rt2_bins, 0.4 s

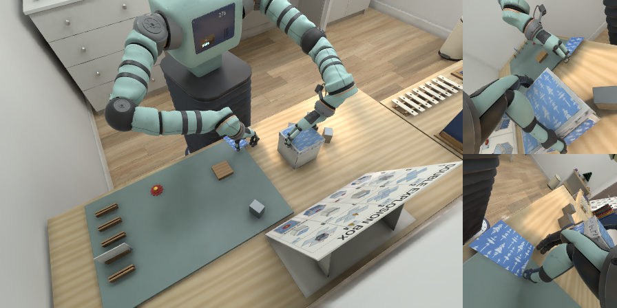R 412 -130 21, -1 -11 -99, 17 98 -11, 46, tips 13 10 105, 18 69 105, 3 69 105. L 559 3 95, -1 0 -100, 17 98 0, 81, tips 13 23 96, 17 -101 96, 4 -101 98. Base. Camera 850 -494 740, -49 34 -80, 63 77 -7

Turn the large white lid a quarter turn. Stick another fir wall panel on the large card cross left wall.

0 127 130 141 130 126 109 0 128 113 124 128 145 124 128 146 125 128 128 128 128 128 128 0 128 128 128 128 128 128 128 128 128 128 128 128
